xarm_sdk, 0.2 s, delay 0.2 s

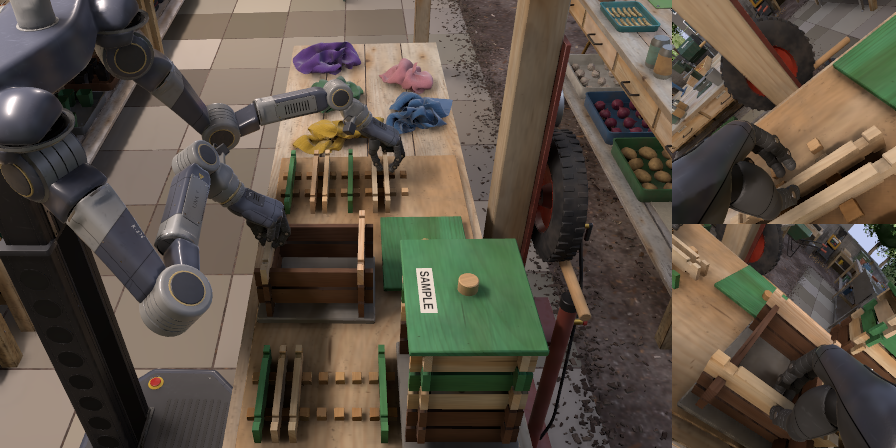R 385 -23 161, 1 0 -100, 100 3 1, 8, tips 15 36 124, 23 59 125, 6 58 126, -10 42 56, -22 42 51. L 636 376 75, 4 -1 -100, -100 -1 -4, 15, tips 15 -32 125, 24 -62 126, 6 -62 125, -10 -40 66, -21 -39 60. Base. Camera 597 -1029 1025, -5 77 -63, 100 4 -3
right.set_servo_cartesian([385.4, -23.2, 161.3, 179.1, 0.1, 91.7])
right.set_gripper_position(70)
right.move_thumb(15.0, 35.7, 124.3)
right.move_index(23.2, 58.8, 125.5)
right.move_middle(6.1, 58.2, 125.6)
right.move_ring(-10.0, 42.4, 56.0)
right.move_little(-21.8, 41.5, 51.3)
left.set_servo_cartesian([636.2, 376.3, 74.7, -177.8, -0.3, -89.2])
left.set_gripper_position(135)
left.move_thumb(15.2, -31.7, 124.8)
left.move_index(24.0, -61.9, 125.6)
left.move_middle(6.1, -62.0, 125.3)
left.move_ring(-9.8, -40.2, 66.0)
left.move_little(-21.4, -38.8, 59.6)
base.move(0.0, 0.0, 0.0)

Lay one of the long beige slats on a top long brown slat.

right.set_servo_cartesian([384.9, -23.7, 162.3, 179.2, 0.1, 91.7])
right.set_gripper_position(122)
right.move_thumb(14.9, 32.2, 124.6)
right.move_index(23.5, 62.2, 125.5)
right.move_middle(6.2, 62.0, 125.8)
right.move_ring(-10.5, 41.9, 56.4)
right.move_little(-21.1, 40.6, 52.2)
left.set_servo_cartesian([636.7, 376.7, 53.5, -178.1, 0.1, -89.2])
left.set_gripper_position(109)
left.move_thumb(15.2, -34.9, 124.8)
left.move_index(24.0, -59.4, 125.6)
left.move_middle(6.1, -60.0, 125.3)
left.move_ring(-9.9, -40.3, 65.9)
left.move_little(-21.0, -39.1, 59.7)
base.move(0.1, 0.1, 0.0)
